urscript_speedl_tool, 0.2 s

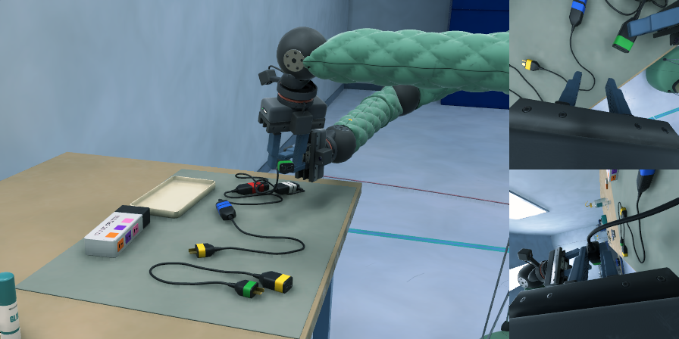R 68 339 1149, -62 0 -78, -1 100 1, 19. L 62 302 1043, -10 96 25, 92 -1 40, 41. Camera 458, 1 29 96, 100 -2 0

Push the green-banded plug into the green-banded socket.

speedl(in_tool([0.021, -0.001, -0.018, -0.01, 0.48, 0.02]), a=5) # right
rq_move(255) # right
speedl(in_tool([-0.190, -0.133, 0.002, 0.19, 0.00, -0.68]), a=5) # left
rq_move(159) # left
